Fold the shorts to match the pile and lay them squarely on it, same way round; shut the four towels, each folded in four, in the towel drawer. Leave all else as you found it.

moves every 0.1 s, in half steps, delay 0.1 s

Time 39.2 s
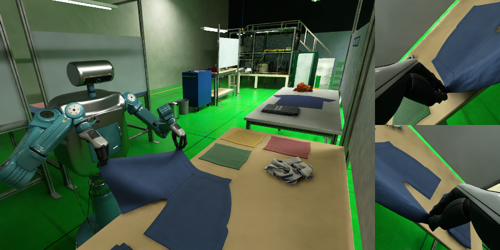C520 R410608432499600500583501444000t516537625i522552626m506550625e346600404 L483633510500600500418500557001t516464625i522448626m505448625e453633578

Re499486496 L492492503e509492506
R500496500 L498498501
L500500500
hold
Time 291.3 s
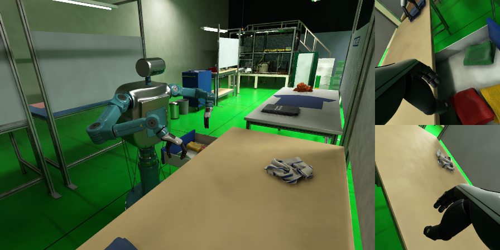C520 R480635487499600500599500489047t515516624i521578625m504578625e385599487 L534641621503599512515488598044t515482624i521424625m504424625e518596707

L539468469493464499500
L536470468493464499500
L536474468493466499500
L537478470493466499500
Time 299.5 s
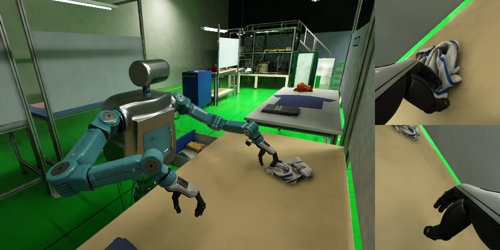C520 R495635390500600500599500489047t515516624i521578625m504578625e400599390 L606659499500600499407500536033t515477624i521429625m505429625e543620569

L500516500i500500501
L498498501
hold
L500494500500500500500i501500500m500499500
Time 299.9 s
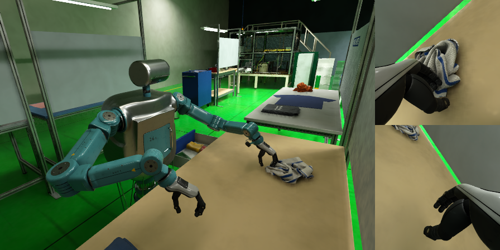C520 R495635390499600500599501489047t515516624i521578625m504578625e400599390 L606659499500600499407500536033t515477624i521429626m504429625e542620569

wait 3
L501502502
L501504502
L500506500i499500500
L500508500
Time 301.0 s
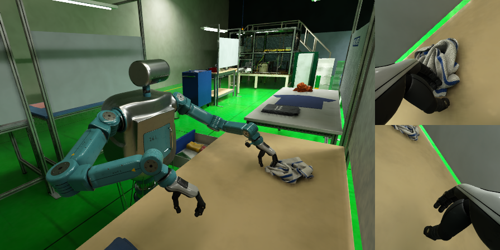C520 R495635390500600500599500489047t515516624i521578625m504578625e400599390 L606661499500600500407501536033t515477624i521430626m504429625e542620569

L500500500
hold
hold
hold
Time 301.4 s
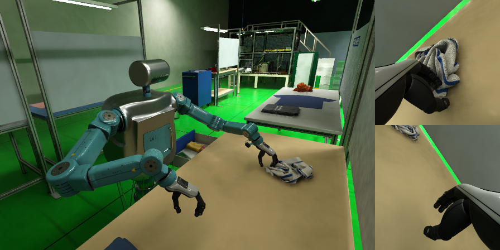C520 R495635390500600500599500489047t515516624i521578625m504578625e400599390 L606661499501600500407501536033t515477624i521430625m505429625e542620569

hold
L500502500m499500501
Li501498500
L500504500
L500506500
hold
L500506500
hold
L498506501m500499500
hold
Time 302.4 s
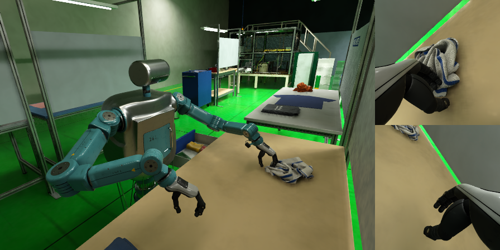C520 R495635390500600500599500489047t515516624i521578625m504578625e400599390 L606661499501600500407501536033t515477624i521429625m504429626e542621569

L500506500
Li500499501
hold
Lt500497501i500503501m500505500
Li500505500
Lt500496500i500506500m500505500
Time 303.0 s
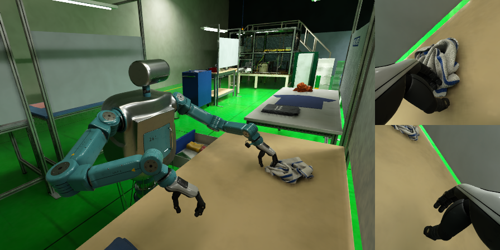C520 R495635390500600500599500489047t515516624i521578625m504578625e400599390 L606661499501600500407501536032t515477624i521430626m504430626e542621569

Lt500495500i500507500m500506500
Lt500495500i500506500m500506500
Lt500495500i500507500m500506500
Lt500495500i500507500m500506500
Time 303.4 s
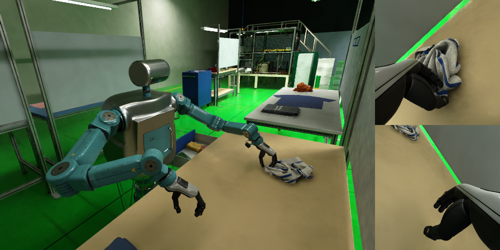C520 R495635390500600500599500489047t515516624i521578625m504578625e400599390 L606661499501600500407501536020t515471625i521437626m504437626e542621569

Lt500495500i500507500m500506500
Lt500495500i500507500m500506500
L498508501t499495500i500507499m500506500
Lt499495499i500508498m500506499
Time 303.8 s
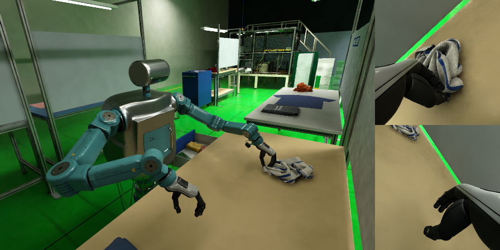C520 R495635390500600500599500489047t515516624i521578625m504578625e400599390 L606661499501600500407501536007t516466625i521445626m504443626e542621569

Lt500494499m500506499
Lt500494500m500506500
L497508499i499501500m500505500
Lt502486495i498509496m501505497
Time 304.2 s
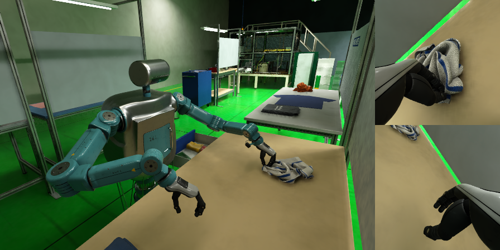C520 R495635390500600500599500489047t515516624i521578625m504578625e400599390 L606661499501600500407501536000t514463625i522450625m504449626e542621569

Lt504471487i497519491m501510494
Lt506461478i497526485m502514491
L498508501t506465480m501511494
Li496525486
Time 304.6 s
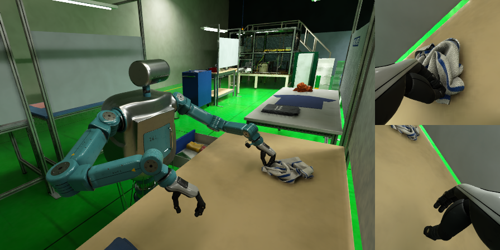C520 R495635390500600500599500489047t515516624i521578625m504578625e400599390 L606661499501600500407501536000t513455623i521452625m503455624e542621569

hold
hold
Lm501511493
hold
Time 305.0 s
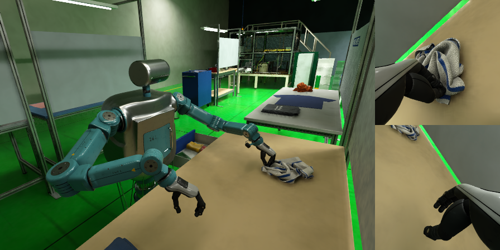C520 R495635390500600500599500489047t515516624i521578625m504578625e400599390 L606661499501600500407501536000t514454623i522453625m505454624e542621569

hold
hold
L498508501m502511494
hold
hold
Lt507468481
hold
hold
L498510501
hold
L498508501
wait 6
L497496499
L497480499
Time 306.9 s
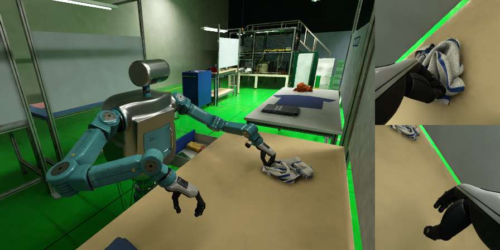C520 R495635390500600500599500489047t515516624i521578625m504578625e400599390 L606661499501600500407501536000t513454623i522454624m504455624e542621569

L497460499501502502500
L497446499
L497442499500504500500
L497442499500506500500
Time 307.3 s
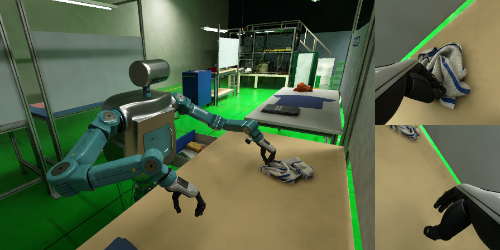C520 R495635390500600500599500489047t515516624i521578625m504578625e400599390 L605654499500600500407500537000t513454623i521454624m504455624e544618569

L498442501501506502500
L497442499500506500500
L495442498500506500500t502504502i500496501m501495501
L494444501500506500500
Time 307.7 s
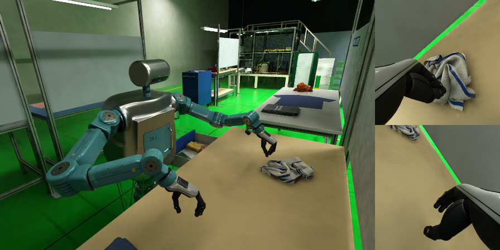C520 R495635390500600500599500489047t515516624i521578625m504578625e400599390 L605642499500600500409500541000t513454623i521454624m504455624e546614569

L496454502
L498466501500504500500t502486494i498511495m500503498
L499482498t502487494m500503498
Lt501493496i499507497m499501499
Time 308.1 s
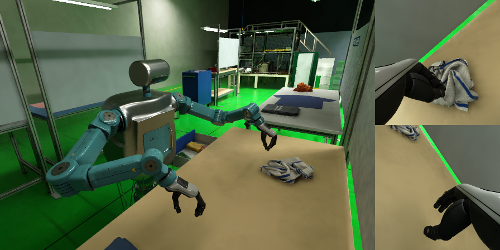C520 R495635390500600500599500489047t515516624i521578625m504578625e400599390 L604632499500600500410500544000t514455624i522449626m504452625e548610569

Lt501501500i500502500m499498501
Lt500502500i500501500
Lt500502500m500498501
L500508500500502500500t500508501i500494501m499492502
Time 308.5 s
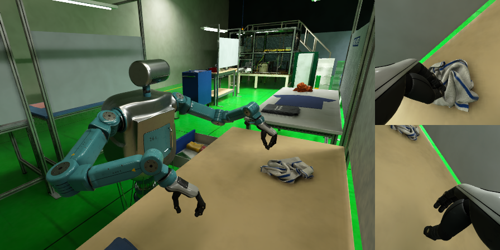C520 R495635390500600500599500489047t515516624i521578625m504578625e400599390 L604631499500600500410500545000t514455623i522448626m503451625e548610568

L500516500499504498500t500521501i502480502m498479502
L500522500497506497500t501528500i501469501m500471501
L499526498496508495500t500523500i500476499m501479499
L499532498497508495500t500513500m502489499
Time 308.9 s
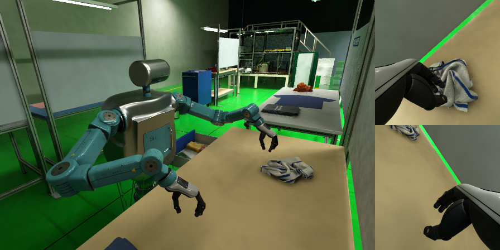C520 R495635390500600500599500489047t515516624i521578625m504578625e400599390 L604634499501600499412501547028t514474624i523433628m502431627e547612570

L500534500497508493500t501504500i499496499
L500536500495510494500
L500534500496510495500
L500534500497508495500
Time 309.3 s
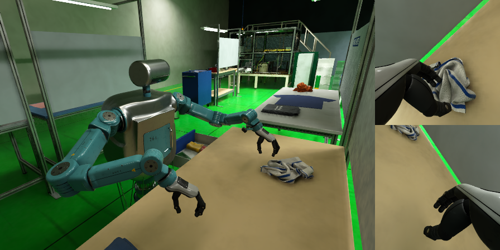C520 R495635390500600500599500489047t515516624i521578625m504578625e400599390 L604642499506600496416507553052t514487624i522420626m504420626e544616574

L499536498497506495500t501499500i499501499m500500499
L499536498497504497500
L502534499497504497500e492508510
L502532499498504496500e493506510
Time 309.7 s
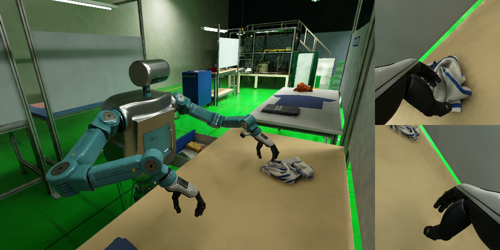C520 R495635390500600500599500489047t515516624i521578625m504578625e400599390 L604648498508599494418510556050t515486624i521421625m504420625e542618576

L500530500498504496500
L500526500
L501518502499502498500
L500508500499502498500
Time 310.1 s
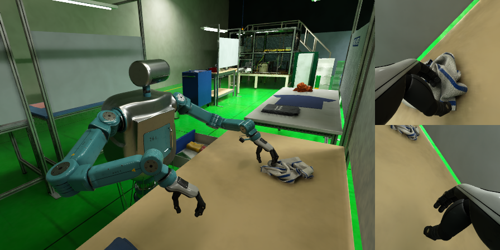C520 R495635390499600500599500489047t515516624i521578625m504578625e400599390 L604655498510599493420513558050t515486624i521421625m504420625e541620577

hold
L500500500
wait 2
L500504500
L500506500
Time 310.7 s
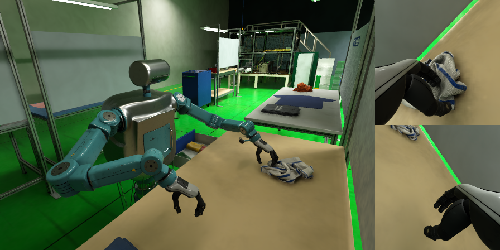C520 R495635390500600500599500489047t515516624i521578625m504578625e400599390 L604656498511599492420513559050t515486624i521421625m504420625e540620577

L500510500
L500510500
L502512499
L502512499
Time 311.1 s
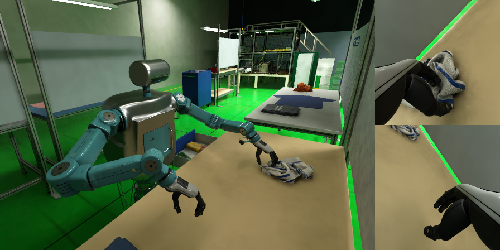C520 R495635390500600500599500489047t515516624i521578625m504578625e400599390 L604658498511599492420514559050t515486624i521421625m504420625e540621577

L500512500
L500512500
L500514500
L500514500m501501500
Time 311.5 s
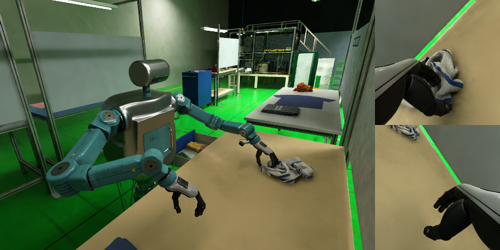C520 R495635390500600500599500489047t515516624i521578625m504578625e400599390 L604660498511599492420514559050t515486624i521421625m504420625e540621577

L500514500
L500514500t500500501i500500501m501501501
L500500500500500500500
hold
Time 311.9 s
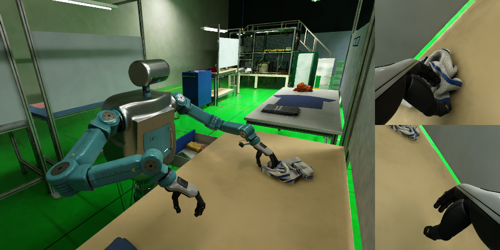C520 R495635390500600500599500489047t515516624i521578625m504578625e400599390 L604661498511599492420514559050t515486624i521421625m505420625e539622577

Lm500501500
Lm499501500
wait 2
Li501499499m500500499
L500506500
hold
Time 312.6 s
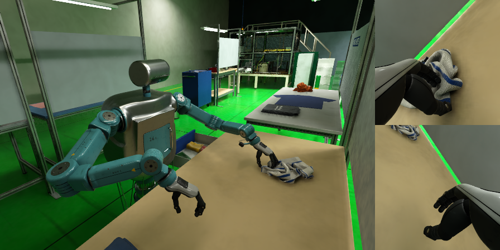C520 R495635390500600500599500489047t515516624i521578625m504578625e400599390 L604660498512599491420514559050t515486625i521421626m504421626e539622577

L498508501i500499500
hold
L501508502
L501510502t501500499
hold
Li499500500
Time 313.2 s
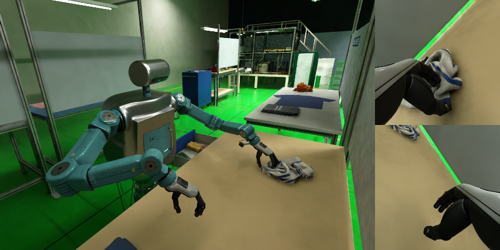C520 R495635390500600500599500489047t515516624i521578625m504578625e400599390 L604661498511599491420514559050t515486624i522420625m504421625e539622577

L500508500t501500500
Lm500500501
Lt501499501i500501501m500501501
Lt500495500i500505500m500505500
Lt500495501
L500510500i500505500m500506500
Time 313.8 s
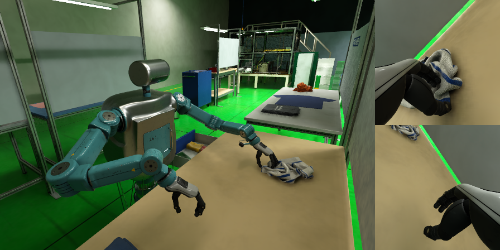C520 R495635390500600500599500489047t515516624i521578625m504578625e400599390 L604661498512599491420514559046t515484624i521423625m504423625e539622577

Lt500496500i500505500m500505500
Lt500496500i500505500m500505500
L501510502t500496500i500505500m500506500
Lt500496500i500505500
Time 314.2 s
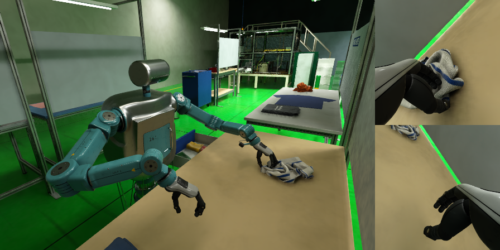C520 R495635390500600500599500489047t515516624i521578625m504578625e400599390 L605661498512599491420515559037t515480624i521428625m504428625e539622577

L499510503t501496500i500505500m500506500
Lt501496500i500505500m500506500
Lt500496500i500505500m500506500
L501512502t500496500i500506500m500506500
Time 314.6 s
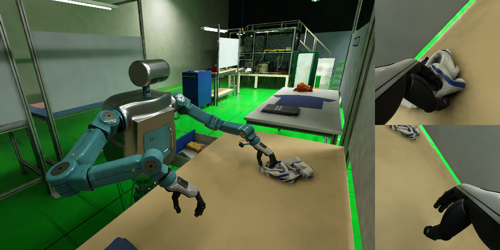C520 R495635390500600500599500489047t515516624i521578625m504578625e400599390 L605661498512599491421515559027t515475624i521434626m504434626e539622577

Lt500496500i500506500m500506500
L499510503t500495500i500506500m500506500
Lt500495500i500507500m500502500
Lt500495500i500507499m500500499
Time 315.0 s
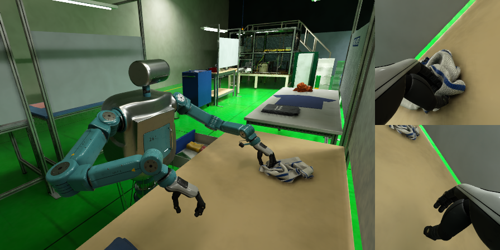C520 R495635390500600500599500489047t515516624i521578625m504578625e400599390 L605661498512599491421515559018t515471625i521439626m504439626e539622577

Lt500494500i500508499
L499512503t500493500i500508499
Lt500495499i500503499
Lt502485496i499512496m500505499
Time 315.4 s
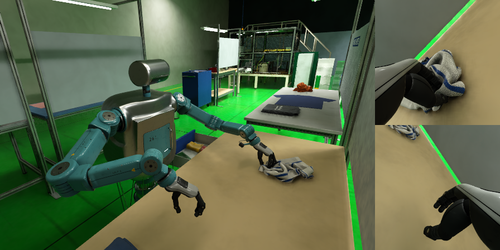C520 R495635390500600500599500489047t515516624i521578625m504578625e400599390 L605661498512599491421515559014t515469626i521443627m504438625e539622577

Lt503471489i498521491m501511497
Lt505461480i498529485m501515494
hold
hold
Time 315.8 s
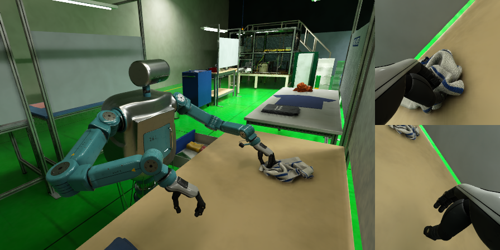C520 R495635390500600500599500489047t515516624i521578625m504578625e400599390 L605661498512599491421515559002t515462624i521446626m505445623e539622577

Lt505466482
L498510501i498527486
Lt505465481i498528486
Lm500508496
hold
L501512502m500509496
hold
L499510503
Li497528485
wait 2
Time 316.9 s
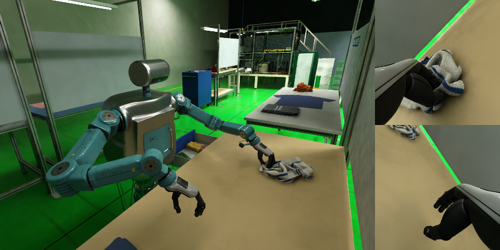C520 R495635390500600500599500489047t515516624i521578625m504578625e400599390 L605661498512599491421515559001t515462624i522447626m504446623e539622577

L499512503t505464481
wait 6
L499510503
hold
hold
L499500503
L499486503502498504500
L501470502
L501456502
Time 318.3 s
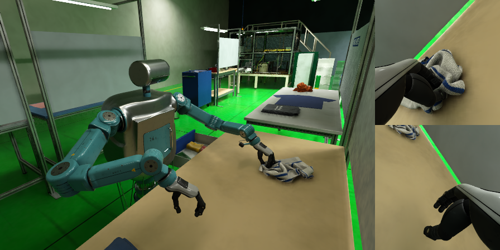C520 R495635390499600500599500489047t515516624i521578625m504578625e400599390 L604660498511599492420514559000t515462624i522447626m504446623e540622577

L499448503
L498448501
L498448501501500502500
L498446501
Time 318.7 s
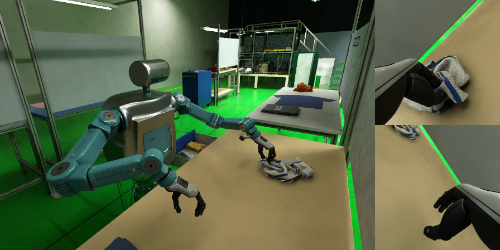C520 R495635390500600500599500489047t515516624i521578625m504578625e400599390 L604650498511599492420513558000t515462624i522447626m504446623e542619577

L497448499
L497448499
L495450498
L495454498
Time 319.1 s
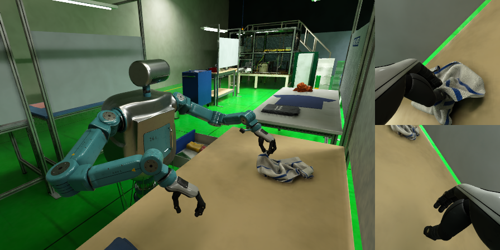C520 R495635390500600500599500489047t515516624i521578625m504578625e400599390 L604639498510599492420513558000t515462624i522447626m504446623e544615577

L497462499
L497472499
L497484499
hold
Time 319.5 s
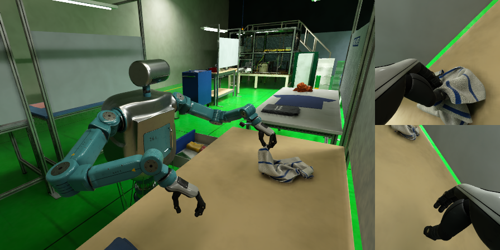C520 R495635390500600500599500489047t515516624i521578625m504578625e400599390 L603631498510599492420513558000t515462624i522447626m504446623e546612576

hold
hold
hold
hold
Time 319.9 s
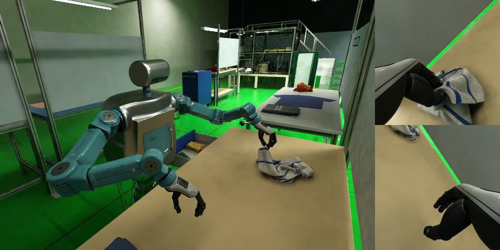C520 R495635390500600500599500489047t515516624i521578625m504578625e400599390 L603630498510599492420513558000t515462624i522447626m504446623e546612576

hold
hold
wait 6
L498484501498502496500
L496466502496504495500
